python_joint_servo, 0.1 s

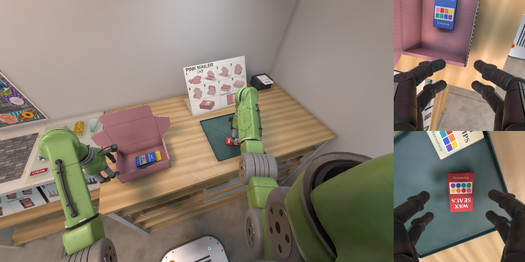R joints 23 6 66 33 132 131 -43, 535 -391 887, 0 0 -100, -89 46 0, 85, tips 18 -51 147, 18 50 147, -18 50 147, -18 -50 147. L joints 6 -25 83 64 68 -148 67, 491 210 963, 17 -11 -98, -97 -18 -15, 40, tips 18 28 146, 18 -28 147, -18 -28 146, -18 28 147. Torso joints 701. Base. Head -19 50. Camera 106 -26 1544, 61 -21 -77, -32 -95 0
right.servo_j([0.402, 0.100, 1.148, 0.568, 2.305, 2.288, -0.757])
right.gripper.move(0.085)
right.move_thumb(0.018, -0.051, 0.147)
right.move_index(0.018, 0.050, 0.147)
right.move_middle(-0.018, 0.050, 0.147)
right.move_ring(-0.018, -0.050, 0.147)
left.servo_j([0.108, -0.442, 1.456, 1.121, 1.183, -2.579, 1.171])
left.gripper.move(0.040)
left.move_thumb(0.018, 0.028, 0.146)
left.move_index(0.018, -0.028, 0.147)
left.move_middle(-0.018, -0.028, 0.146)
left.move_ring(-0.018, 0.028, 0.147)
torso.move(0.701)
base.move(0.000, 0.000, 0.000)
head.move(-0.329, 0.869)

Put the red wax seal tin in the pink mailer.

right.servo_j([0.402, 0.091, 1.115, 0.589, 2.329, 2.253, -0.734])
right.gripper.move(0.079)
right.move_thumb(0.018, -0.045, 0.147)
right.move_index(0.018, 0.046, 0.147)
right.move_middle(-0.018, 0.046, 0.147)
right.move_ring(-0.018, -0.046, 0.147)
left.gripper.move(0.041)
left.move_thumb(0.018, 0.029, 0.147)
head.move(-0.328, 0.869)
